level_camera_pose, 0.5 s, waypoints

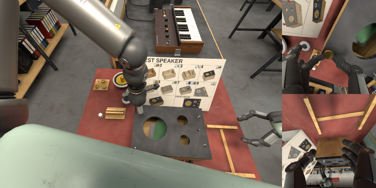R 430 510 147, -57 82 7, -12 0 -99, 70, tips 0 -45 145, 23 44 147, 0 43 147, -23 43 147. L -19 511 251, -1 100 0, 33 0 -94, 17, tips 0 17 143, 23 -78 145, 0 -17 146, -23 -78 145. Base. Camera 1473, 0 85 53, 100 0 0
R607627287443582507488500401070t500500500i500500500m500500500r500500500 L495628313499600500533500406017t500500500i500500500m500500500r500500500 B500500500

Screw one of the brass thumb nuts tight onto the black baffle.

R607627287443582507488500401071r500501500 L495623313500600500533500406023t500505500m500497500
